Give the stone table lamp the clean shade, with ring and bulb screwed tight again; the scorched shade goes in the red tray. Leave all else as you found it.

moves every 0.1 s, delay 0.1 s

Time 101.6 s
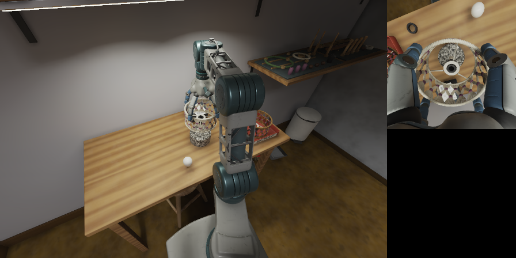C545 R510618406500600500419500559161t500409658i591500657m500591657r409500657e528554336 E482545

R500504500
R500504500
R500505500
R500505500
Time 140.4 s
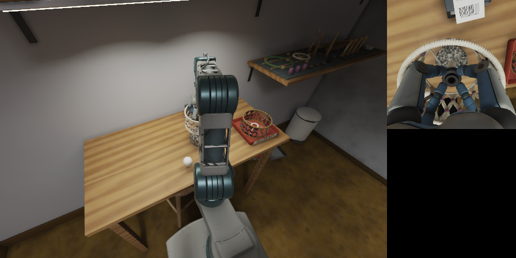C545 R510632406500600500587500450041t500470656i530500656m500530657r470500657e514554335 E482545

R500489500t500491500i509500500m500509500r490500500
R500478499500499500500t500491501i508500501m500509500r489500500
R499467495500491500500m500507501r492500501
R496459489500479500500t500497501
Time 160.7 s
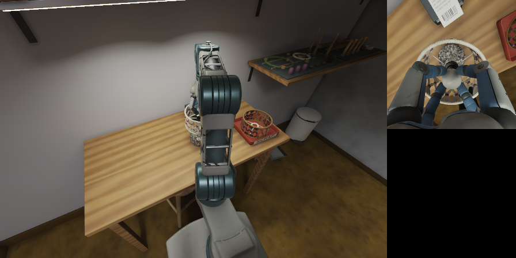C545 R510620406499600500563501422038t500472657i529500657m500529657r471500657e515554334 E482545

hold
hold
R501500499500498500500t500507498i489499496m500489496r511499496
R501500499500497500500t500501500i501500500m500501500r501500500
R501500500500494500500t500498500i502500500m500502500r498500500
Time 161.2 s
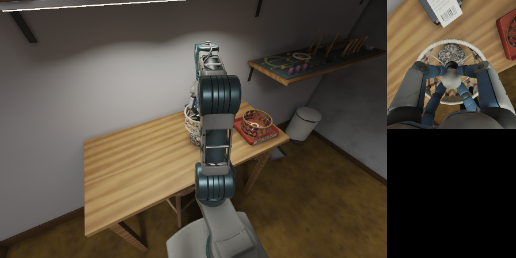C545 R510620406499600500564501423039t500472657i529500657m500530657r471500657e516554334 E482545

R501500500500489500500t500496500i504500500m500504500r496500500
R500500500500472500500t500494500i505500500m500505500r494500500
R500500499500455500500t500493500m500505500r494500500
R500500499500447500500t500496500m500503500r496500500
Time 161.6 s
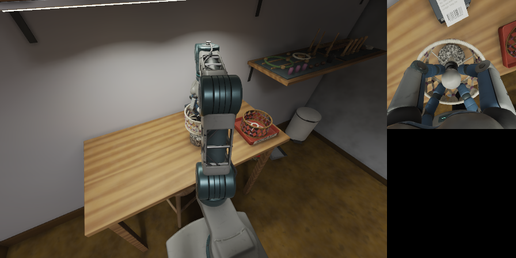C545 R510620406499600500583501445049t500467657i533500657m500534657r466500657e517553334 E482545

R500500500500446500500r499500500
R500500501500446500500i501500500
R500500500500446500500
R500500500500446500500
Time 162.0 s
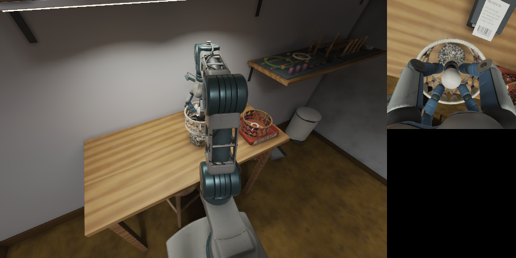C545 R510620406500600500598500520054t500464657i536500657m500536657r464500657e520553335 E482545

R500500500500446500500
R500500500500446500500
R500500500500447500500
R500500500500447500500
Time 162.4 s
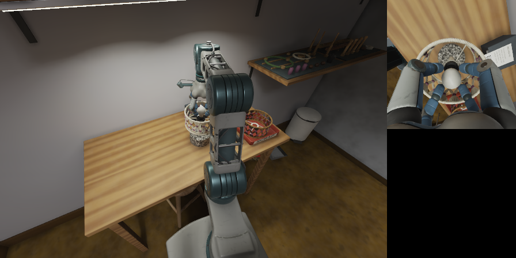C545 R510620406500600500554500584054t500464657i536500657m500536657r464500657e523553335 E482545

R500500500500446500500
R500500500500446501500
R500500500500446501500
R500500500500446500500
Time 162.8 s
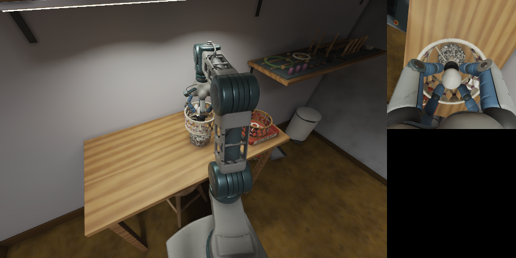C545 R510620406499600500479500598054t500464657i536500657m500536657r464500657e526553336 E482545

R500500500500446500500
R500500500500446500500
R501500500500446500500
R500500500500447500500
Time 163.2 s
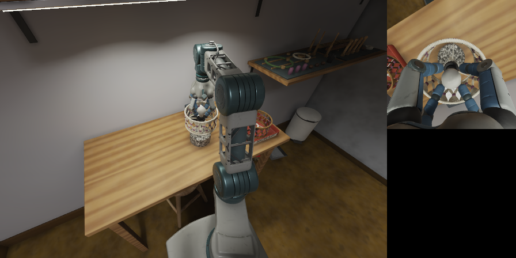C545 R510620406500600500410500545054t500464657i536500657m500536657r464500657e529554336 E482545

R500500500500447500500
R500500500500446500500
R500500500500446500500
R500500500501446500500
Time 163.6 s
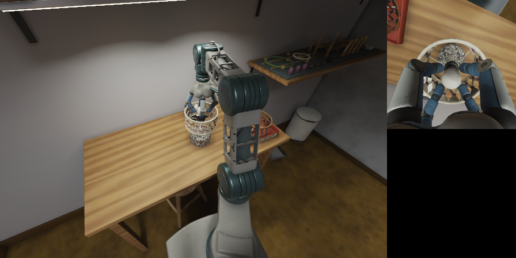C545 R510620406500600500403500478054t500464657i536500657m500536657r464500657e532555337 E482545

R500500500501446500500
R500499500500446500500
R500500500500450500500
R500500500500468500500
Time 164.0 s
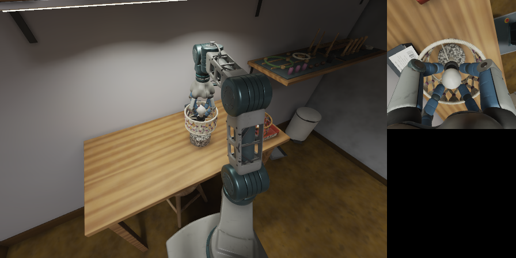C545 R510620406500600500447500415054t500464657i536500657m500536657r464500657e534555338 E482545

hold
hold
hold
Rt500505500i496500500m500495500r505500500
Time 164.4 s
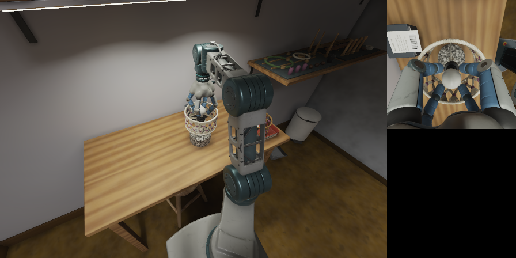C545 R510620406500600500464500407054t500464657i536500657m500536657r464500657e534555338 E482545

R500500500500501500500
R500500500500502500500t500505500i496500500r505500500
R500500500500502500500t500505500i496500500m500495500r505500500
R500500500500502500500t500504500i496500500m500495500r505500500
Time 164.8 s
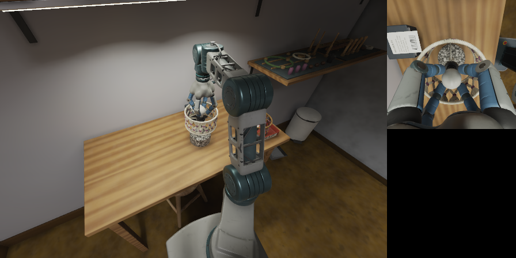C545 R510620406500600500462500408043t500470658i531500657m500531658r469500658e534555338 E482545

R500500500500506500500t500499500i496500500m500499500r501500500
R500500500500524500500t500505498i493500498m500492497r508500497
R500501500500543500500t500514493i480500491m500479490r521500490
R500501500500552500500t500521490i471500485m500470484r531500484
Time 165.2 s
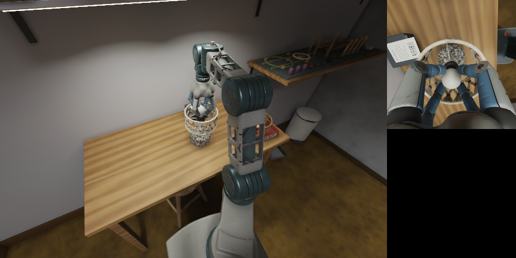C545 R510620406500600500434500425040t500471657i529500657m500530657r471500657e533555338 E482545

R500500500500554500500t500519492i473500486m500472486r528500486e498499499
R500500500500555500500t500518492r528500486
R500500500500555500500i473500486m500472486
R500500500500555500500
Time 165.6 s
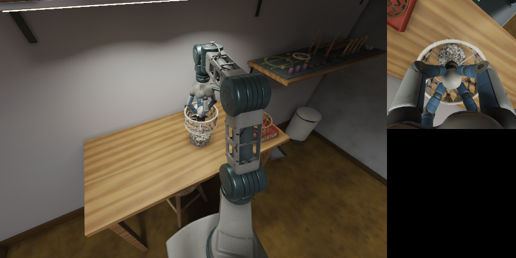C545 R510620406500600500400500495038t500472656i529500657m500529657r471500657e531554337 E482545

R500500500500554500500
R500500500500554500500
R500500500500555500500
R500500500500555500500
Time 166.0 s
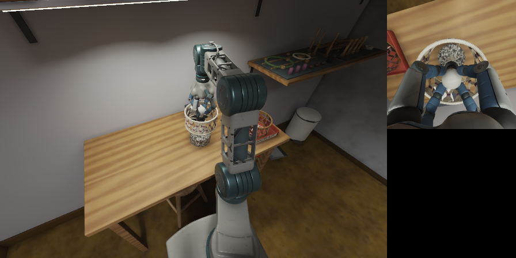C545 R510620406500600501427500568038t500472656i529500657m500529657r471500657e529554336 E482545

R500500500499555500500
R500500501499554500500
R500500500500554500500
R500500500500554500500
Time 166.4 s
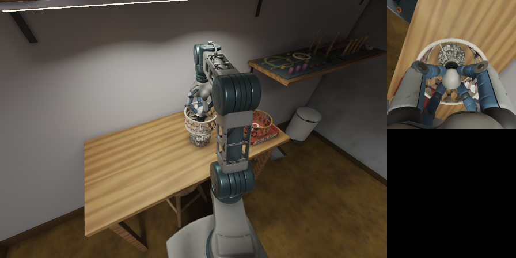C545 R510620406500600500497500600038t500472656i529500657m500529657r471500657e525553336 E482545

R500500500500555500500
R500500500500555500500
R500500500500554500500
R500500500500554500500
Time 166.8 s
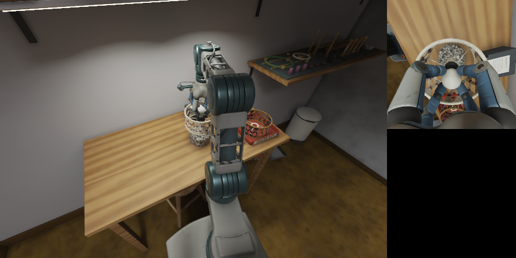C545 R510620406500600500577500564038t500472656i529500657m500529657r471500657e522553335 E482545

R500500500500555500500
R500500500500555500500
R500500500500554500500e496500499
R500500500500554500500
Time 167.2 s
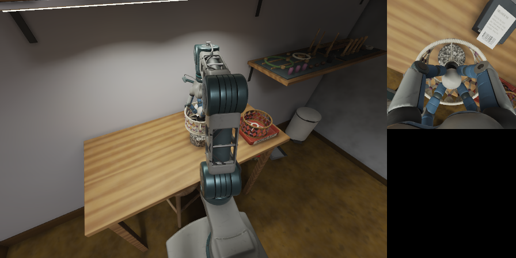C545 R510621406500600500600500500038t500472656i529500657m500529657r471500657e519553334 E482545

R500500500500555500500
R500500500500555500500
R500500500500551500500
R500500500500532500500
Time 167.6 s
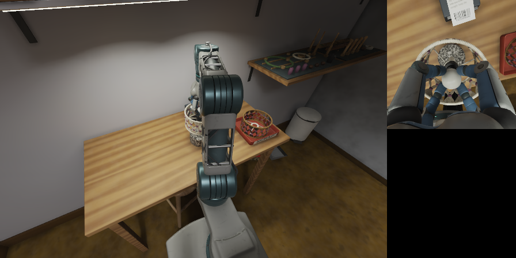C545 R510621406500600500571500429038t500472656i529500657m500529657r471500657e516554334 E482545

R500500500500512500500
hold
hold
R500500500500498500500t500513495i479500490m499478490r522500490
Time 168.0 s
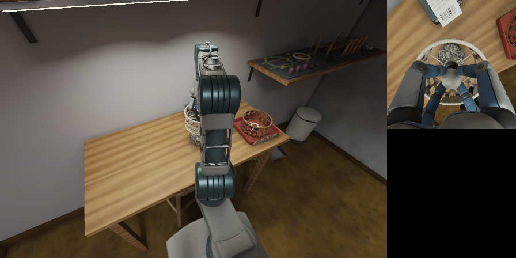C545 R510621406500600500563500422038t500472656i529500657m500529657r471500657e515554334 E482545

R500500500500497500500t500505498i493500497m500492497r508500497
R500500500500494500500t500499500i501500500m500501500r499500500
R500500500500489500500t500497500i503500500m500503500r497500500
R500500500500473500500t500496500i504500500m500504500r496500500
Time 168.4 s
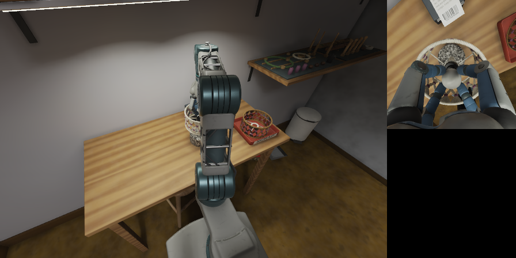C545 R510621406500600500573500432044t500469657i531500657m500531657r469500657e516554334 E482545

R500500500500458500500
R501500500500450500500
R501500500500449500500t500498500i502500500m500502500r497500500
R500500500500449501500i502500500m500502500
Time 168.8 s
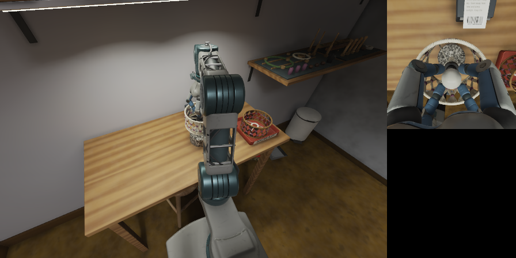C545 R510621406500600500599500487049t500467657i534500657m500534657r466500657e518553335 E482545

R500500500500449501500t500498500
R500500500500449500500
R500500500500449500500t500499500
R500500500500448500500t500499500i501500500m500501500
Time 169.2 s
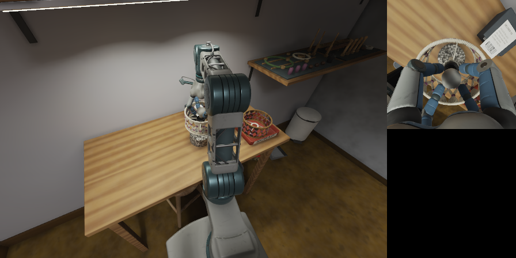C545 R510621406500600500575500566052t500465657i535500657m500535657r464500657e521553335 E482545

R501500500500449500500t500499500
R500500500500449500500t500499500
R500500500500449501500t500500501
R500500500500449501500
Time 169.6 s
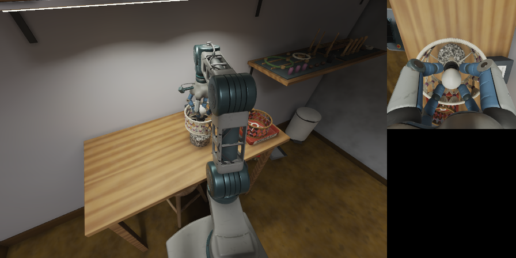C545 R510621406500600500510500599054t500464657i536500657m500536657r464500657e524553335 E482545

R501499500500449500500
R500500500500449500500
R500500500500449500500
R500500500500449500500
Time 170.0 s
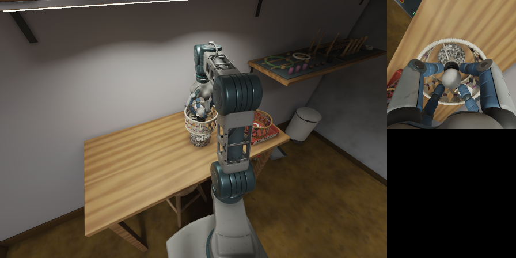C545 R510621406500600500439500580053t500464658i536500657m500536657r464500657e527554336 E482545

R500500500500449500500
R500500500500448500500
R500500500500452500500
R500500500501470500500
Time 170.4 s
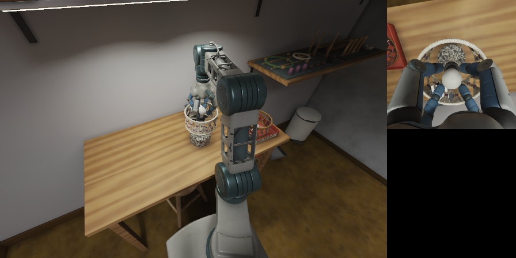C545 R510621406500600500404500527053t500464658i536500657m500536657r464500657e530554337 E482545

R500500500500489500500
R500499500500498500500
hold
hold
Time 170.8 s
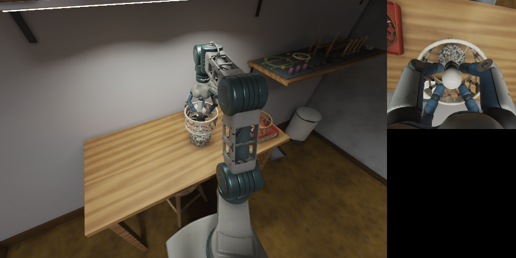C545 R510620406500600500401500517053t500464658i536500657m500536657r464500657e530554337 E482545

R500500500500501500500t500506499i491500500m500496500r504500500
R500501500500502500500t500506499
R500500500500502500500t500505500i496500500m500496500r504500500
R500500500500502500500t500504500i501500500m500496500r504500500
R500500500500502500500t500504500m500496500r504500500
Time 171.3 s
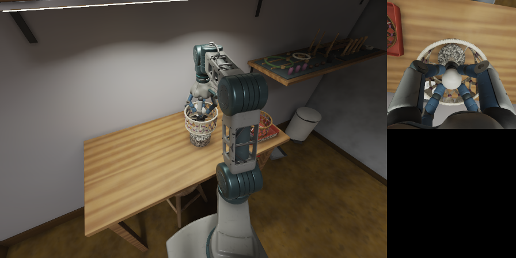C545 R510621406500600500402500520044t500470657i531500657m500532657r469500657e530554337 E482545

R499500500500505500500t500499500m500496500r504500500
R499500500500521500500t500505498i491500497m500493497r507500497
R500501500500539500500t500514494i477500491m500479491r520500491
R500501500500548500500t500523489i467500483m500469483r531500483
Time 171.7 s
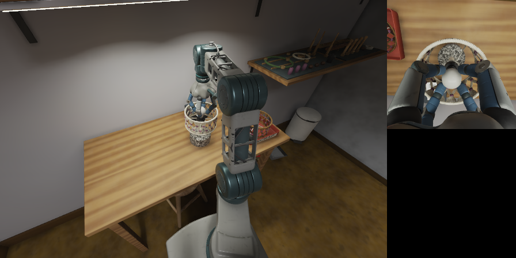C545 R510621406500600500412500548040t500471657i530500657m500529657r471500657e529554336 E482545

R500501500500549500500t500521490i469500484m500471485
R500501500500549500500i471500485m500472485r528500485e497500499
R500502500500549500500t500519491m500473486
R500502500500549500500
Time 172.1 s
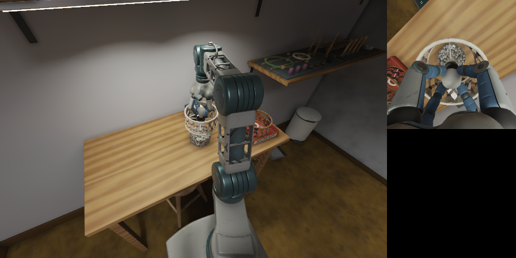C545 R510621406500600500457500590038t500472656i529500657m500529656r472500656e527553336 E482545

R500502500500549500500
R500502500499549500500
R500503500499550500500
R500503500500549500500
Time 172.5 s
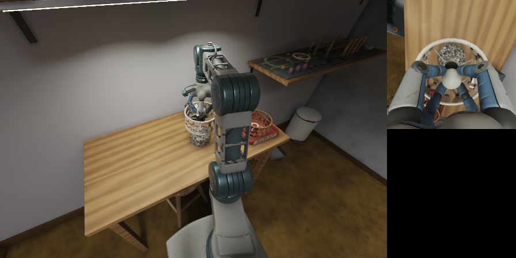C545 R510621406500600500527500596038t500472656i529500657m500528656r472500656e524553335 E482545

R500503500500549500500
R500504500500549500500
R500504500499548500500
R500504500499543500500
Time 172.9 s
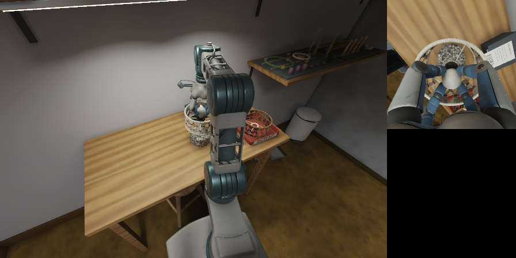C545 R510621406500600501588500547038t500472656i529500657m500529656r472500656e521553335 E482545

R500504501499536500500
R500505500500528500500
R500505500500521500500
R500505500499518500500
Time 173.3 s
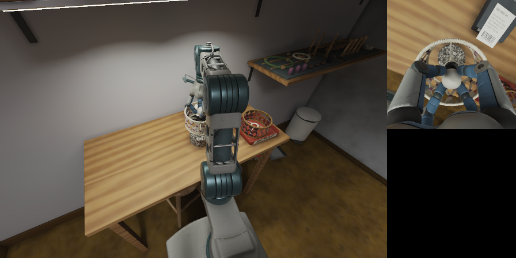C545 R510621406500600501600500508038t500472656i529500657m500528656r472500656e519553334 E482545

R500505501499518500500t500520491i471499485m500472486r528499486
R500505500499518500500i471499485r528499485
R500505500500517500500i471499485m500472485r528499485
R500505500500517500500t500519491i471499485r528499485
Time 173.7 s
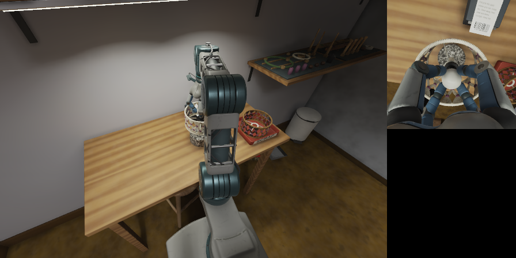C545 R510621406500600501598500482038t500472656i529500657m500528656r472500656e517553334 E482545

R500505500499518500500i471499485r528498485
R500505501499518500500i471498485r528498486
R501505500499518500500t500520491i471498485r528498486
R501505500499518500500i470498485r528498485
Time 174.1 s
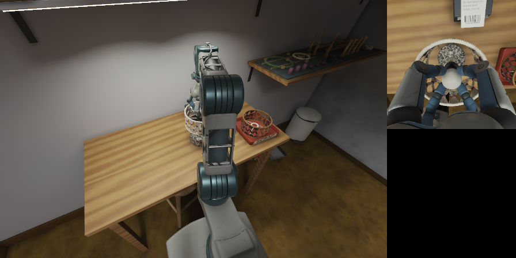C545 R510621406500600501591500458038t500472656i529500657m500528656r472500656e516553334 E482545

R500505500499517500500i470498484r528498485
R500505500500513500500t500519491i471498484r528498485
R501505500500509500500i471498484r528498485
R501505500499507500500i471498485r528498486
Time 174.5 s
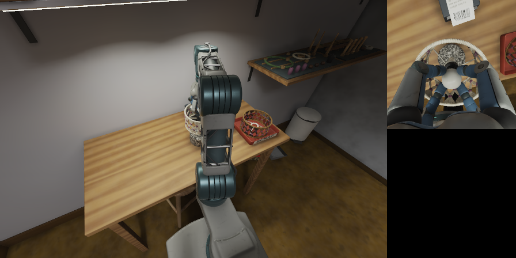C545 R510621406500600501580501440038t500472656i529500656m500528656r472500656e515553334 E482545

R500500501500500500500t500520491i470498485r528498485
Ri470498485r528498485
Ri470498484r528498485
Ri470498484r528498485
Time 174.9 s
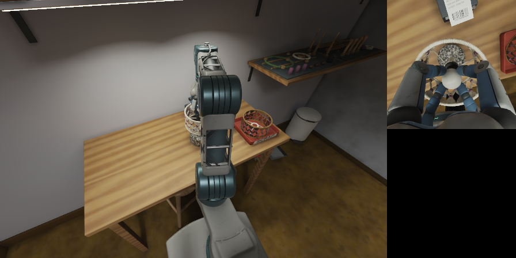C545 R510621406500600501580500440038t500472656i529500656m500528656r472500656e515553334 E482545

Ri470498484r528498485
Rt500519491i472498485m500473486r527498486
Rt500509496i486499494m500487494r514499494
R500501501499501500500t500499500i501500500m500501500r499500500
Rt500498500i502500500m500502500r498500500
Rt500496500i504500500m500504500r496500500
R500494500t500488500i512500500m500512500r488500500
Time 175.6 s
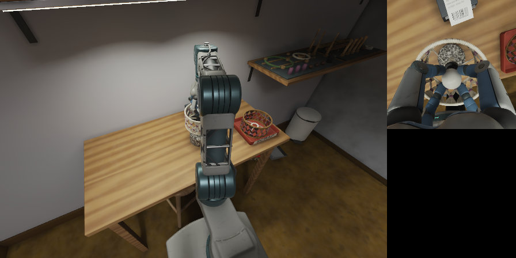C545 R510621406500600500579500439043t500470657i531500657m500531657r469500657e515554334 E482545

R500483500t500474500i526500500m500527500r473500500
R508472497500495500500t500474501i526500501m500527501r472500501
R521467494500487500500m500519500r481500500
R537473489500477500500m500508500
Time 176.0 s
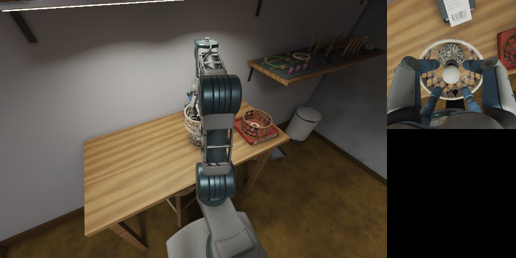C545 R513613405500600500582500443091t500445657i554500657m500555657r445500657e518553333 E482545

R550485485500467500500
R558494482499460500500r499500500
R561498482499457500500
R557500483500460500500e531497485
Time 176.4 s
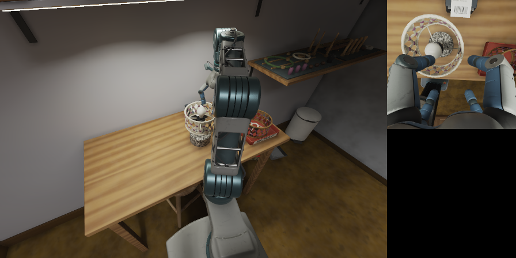C545 R534606399500600500600500490099t500441658i559500658m500559657r441500657e530551328 E482545

R550500484500467500500e527497486
R539499487499476500500e520498490
R527498492499484500500
R514498496499491500500
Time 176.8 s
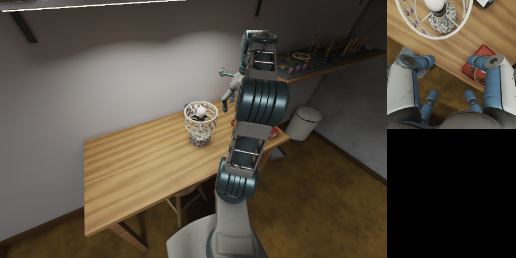C545 R553607393500600500594500533099t500441658i559500658m500559657r441500657e539551323 E482545

R505498498
hold
hold
hold
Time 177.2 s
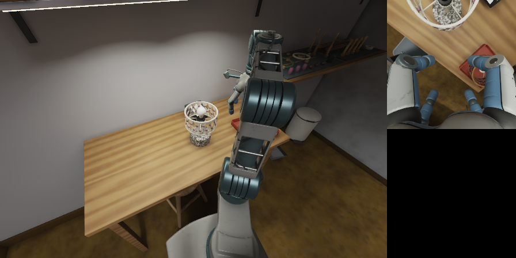C545 R556606392500600500592500538099t500441658i559500658m500559657r441500657e539551323 E482545

hold
hold
hold
hold
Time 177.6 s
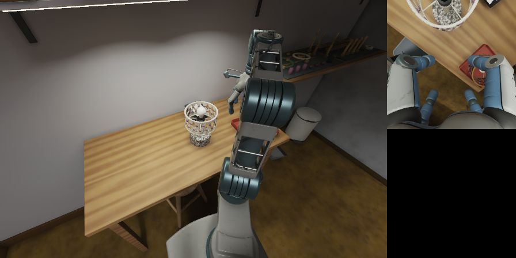C545 R556606392500600500592500538099t500441658i559500658m500559657r441500657e539551323 E482545

hold
hold
hold
hold
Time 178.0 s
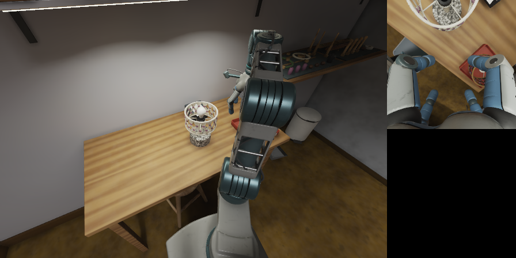C545 R556606392500600500592500538099t500441658i559500658m500559657r441500657e539551323 E482545

done
